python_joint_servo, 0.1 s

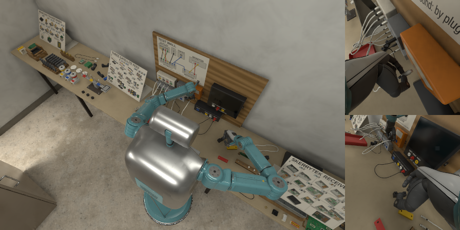R joints 85 70 -99 121 76 -36 27, 415 -204 181, -14 23 -96, 84 54 1, 11, tips 18 29 107, 17 66 107, 6 43 74. L joints 64 19 -54 71 38 -98 138, 607 171 158, 29 -44 -85, 4 -88 47, 1, tips 19 -35 106, 20 -56 108, 7 -46 62. Torso joints 366. Base. Camera -274 -221 1418, 45 29 -84, 55 -83 1
right.servo_j([1.479, 1.221, -1.730, 2.114, 1.323, -0.628, 0.464])
right.gripper.move(0.011)
right.move_thumb(0.018, 0.029, 0.107)
right.move_index(0.017, 0.066, 0.107)
right.move_middle(0.006, 0.043, 0.074)
left.servo_j([1.120, 0.335, -0.941, 1.246, 0.664, -1.714, 2.401])
left.gripper.move(0.001)
left.move_thumb(0.019, -0.035, 0.106)
left.move_index(0.020, -0.056, 0.108)
left.move_middle(0.007, -0.046, 0.062)
torso.move(0.366)
base.move(0.000, 0.000, 0.000)

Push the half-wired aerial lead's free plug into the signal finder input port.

right.move_middle(0.006, 0.044, 0.075)
left.servo_j([1.124, 0.334, -0.939, 1.243, 0.665, -1.716, 2.398])
left.gripper.move(0.000)
left.move_thumb(0.020, -0.043, 0.102)
left.move_index(0.021, -0.048, 0.103)
left.move_middle(0.007, -0.045, 0.062)
